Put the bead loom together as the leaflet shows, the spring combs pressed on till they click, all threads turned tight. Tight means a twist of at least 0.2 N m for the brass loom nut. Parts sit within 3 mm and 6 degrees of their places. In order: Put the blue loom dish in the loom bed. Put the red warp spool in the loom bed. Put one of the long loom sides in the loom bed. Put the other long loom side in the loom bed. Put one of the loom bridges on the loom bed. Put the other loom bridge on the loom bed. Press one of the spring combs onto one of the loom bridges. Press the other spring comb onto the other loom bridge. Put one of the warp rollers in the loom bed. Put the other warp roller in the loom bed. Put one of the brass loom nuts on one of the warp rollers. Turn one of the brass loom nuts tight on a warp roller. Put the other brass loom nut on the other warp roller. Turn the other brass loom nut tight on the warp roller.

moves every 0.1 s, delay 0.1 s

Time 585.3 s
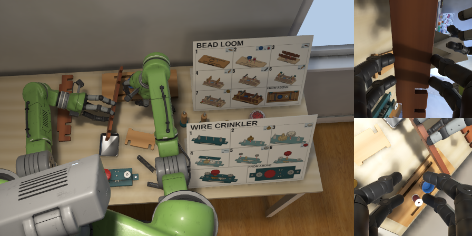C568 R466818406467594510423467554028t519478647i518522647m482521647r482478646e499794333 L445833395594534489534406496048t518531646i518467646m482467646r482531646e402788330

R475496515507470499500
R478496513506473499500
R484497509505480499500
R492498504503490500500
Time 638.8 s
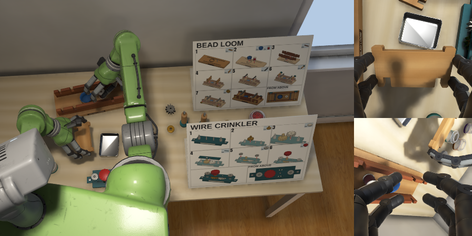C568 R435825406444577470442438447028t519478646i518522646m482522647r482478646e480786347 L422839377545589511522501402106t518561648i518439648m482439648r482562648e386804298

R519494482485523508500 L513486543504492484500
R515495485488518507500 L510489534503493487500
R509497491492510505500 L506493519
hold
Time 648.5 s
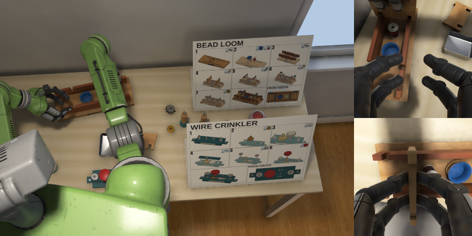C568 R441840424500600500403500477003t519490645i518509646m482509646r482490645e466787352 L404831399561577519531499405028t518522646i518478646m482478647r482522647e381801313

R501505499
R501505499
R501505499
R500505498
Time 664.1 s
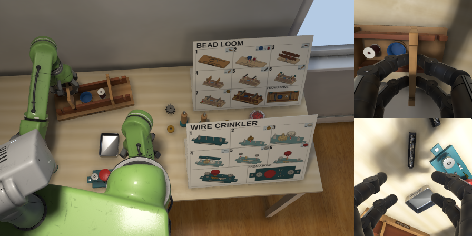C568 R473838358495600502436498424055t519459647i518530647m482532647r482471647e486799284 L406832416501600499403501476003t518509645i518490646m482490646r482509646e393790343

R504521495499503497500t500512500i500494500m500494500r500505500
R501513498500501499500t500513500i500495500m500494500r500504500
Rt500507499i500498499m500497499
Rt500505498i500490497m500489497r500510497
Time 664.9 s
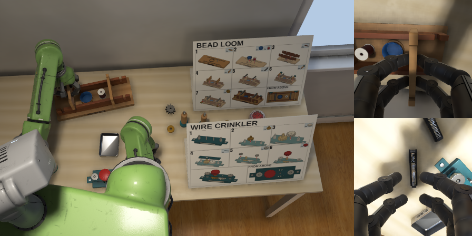C568 R475845356500600500432500427021t519479646i518516645m482516646r482484646e487802283 L406834416500600500403500477003t518509645i518490646m482490646r482509646e394791342

Rt500504500i500496499m500496499r500504499 L499503500500500498500
Rt500497502i500508503m500508503r500491503 L499504500500500498500
L500504500
Rt500498501r500494502 L500505499
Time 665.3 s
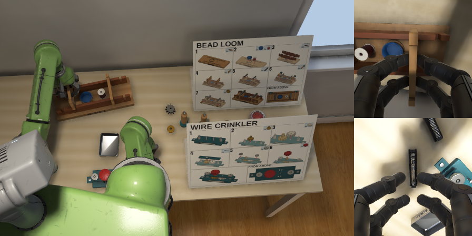C568 R474845356500600500432500427018t519482646i518515646m482516646r482485646e487802283 L406836416502600500403502476003t518509645i518490646m482490646r482509646e393792342

L500505499
Rm500501500 L500505499t500470480i500544465m500544467r500456467
L500505499
L500506499
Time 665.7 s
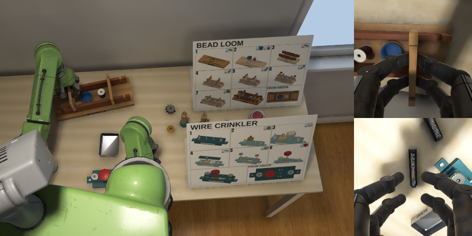C568 R474845356500600500432500427023t519481647i518519647m482519647r482481647e487802283 L406838417502600500403502476003t518509645i518490646m482490646r482509646e393793342

L500505499
L500505499
L500505499
L500505499
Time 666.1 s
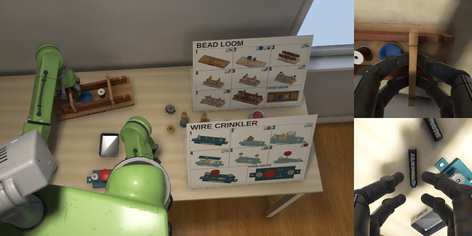C568 R474845356500600500432500427023t519481647i518519647m482519647r482481647e487802283 L406841417502600500403502476003t518509645i518490646m482490646r482509646e393794342

L500505499
L500505499
L499505499
L500505499
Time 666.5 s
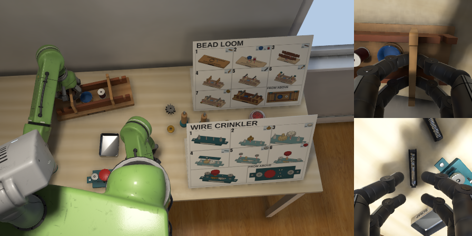C568 R474845356500600500432500427023t519481647i518519647m482519647r482481647e487802283 L406843417502600500403502477003t518509645i518490646m482490646r482509646e393795342

L500505499
L500505498
L500505499
L500505499
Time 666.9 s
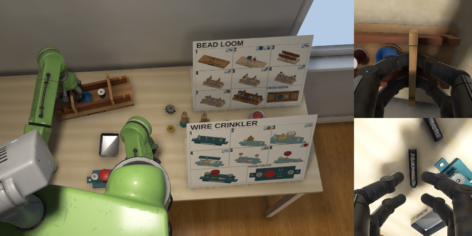C568 R474845356500600500432500427023t519481647i518519647m482519647r482481647e487802283 L406846416502600500403502477003t518509645i518490646m482490646r482509646e393795341

hold
hold
hold
Lt500476486i500536476m500535478r500465478
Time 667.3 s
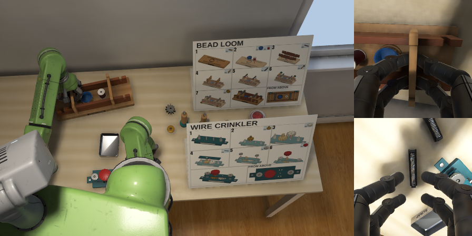C568 R474845356500600500432500427023t519481647i518519647m482519647r482481647e487802283 L406846417502600500403502477003t518509645i518490646m482490646r482509646e393796341

Lt500491496i500514494m500513494r500487494
Lt500501500i500500501m500500501r500500501
Lt500501500i500499500m500499500r500501500
Lt500501500i500499500m500499500r500501500
Lt500502499i500499499m500499499r500501499
Lt500506499i500494499m500495499r500506499
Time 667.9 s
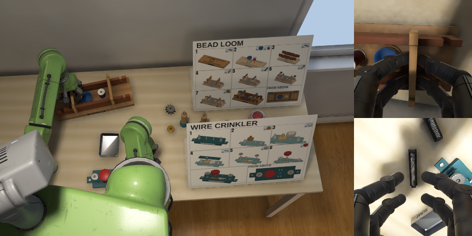C568 R474845356500600500432500427023t519481647i518519647m482519647r482481647e487802283 L406847417502600500403502477009t518512646i518487647m482487647r482512647e393796341

Lt500507501i500493500m500493500r500508500
Lt500504501m500495500
Lt500502501i500498500r500503500
Lm500499500r500501500
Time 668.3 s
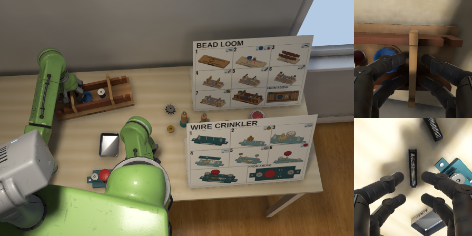C568 R474845356500600500432500427023t519481647i518519647m482519647r482481647e487802283 L406847416502600500403502477021t518518646i518481647m482481646r482519646e393796341

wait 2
R501509498 L499487499
R503520496 L498475498t500504500i500496500m500497500r500503500
R504525495500499500500 L492468495502500500500t500509500i500491500m500491500r500509500
R503525496 L483469491504500501500
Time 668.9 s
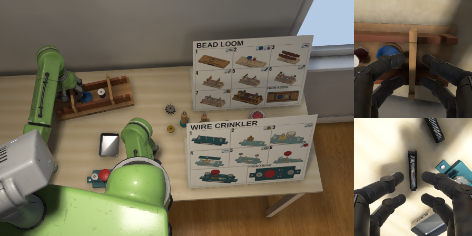C568 R475850356500600500432500427023t519481647i518519647m482519647r482481647e487804281 L405840416502600500403502477026t518521646i518479646m482479646r482521646e392794341

R501524497 L468477484507500502500
R500522498 L455486478510500503500
R500517498 L448492475511500503500i500499500
R500511499t500503500i500497500m500497500r500503500e500501498 L447493475511500504500e485523464
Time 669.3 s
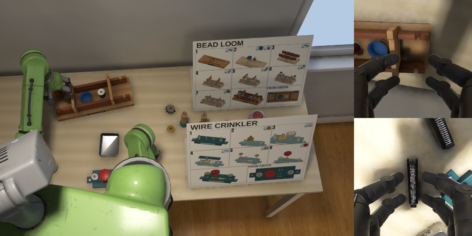C568 R476860355500600499433500426023t519481647i518519647m482519647r482481647e487806279 L391832410500599512403502477039t518528646i518473646m482472646r482528646e387799328

R500505499t500505500i500495500m500495500r500506500 L448494475511500504500
R500502499t500505500i500495500m500495500 L450495475511500504500
Rt500501499i500498499m500498499r500502499 L457495479510500503500
Rt500509497i500487495m500487495r500513495 L466496483508499503500
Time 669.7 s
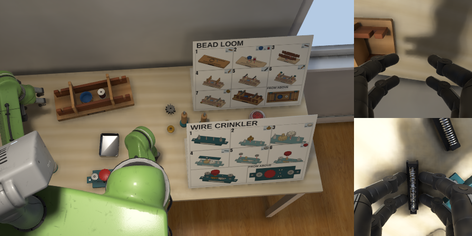C568 R476862355500600500433500426015t519485647i518515647m482516647r482485647e487806279 L370829401495596528403502477039t518528646i518472646m482472646r482528646e382806315

Rt500518492i500475488m500475488r500525488 L481497490
Rt500525487i500465480m500465480r500535480 L493499496
Rt500525486i500465479m500465479r500535479
Rt500524487i500467480m500467481r500533480
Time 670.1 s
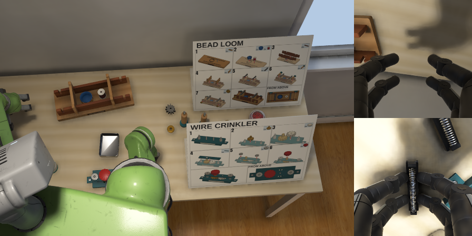C568 R476862355500600500433500426010t519487646i518513645m482513645r482487645e487806279 L363828398493594533403502477039t518528646i518472646m482472646r482528646e382807311

R500498499t500522488i500469482m500469482r500531482
R500489499t500521489i500469483m500470483r500531483
R499477501r500530483
R492470507500502500500i500470483
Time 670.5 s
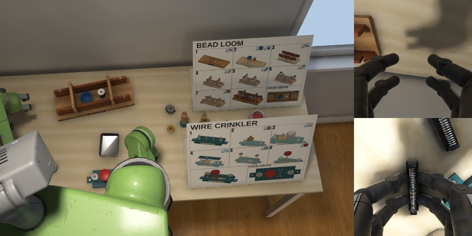C568 R476859355500600500433500426010t519487645i518513645m482513645r482487645e487805279 L363828398493594533403501477039t518528646i518472646m482472646r482528646e382807312

R482469514500504500500
R471475524500507500500
R463482532500509500500
R459486536500510501500
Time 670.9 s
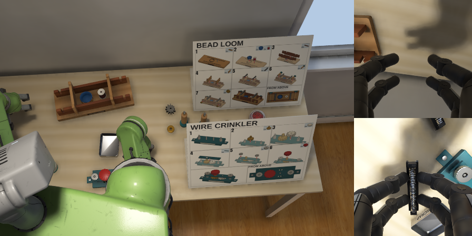C568 R467848362501600500428501431010t519487645i518513645m482513645r482487645e486802292 L363828398493594533403501477039t518528646i518472646m482472646r482528646e382807312

R458486536500511501500
R459486535500511501500e481493546 Le500499500
R459486535500510501500
R459486535501510501500
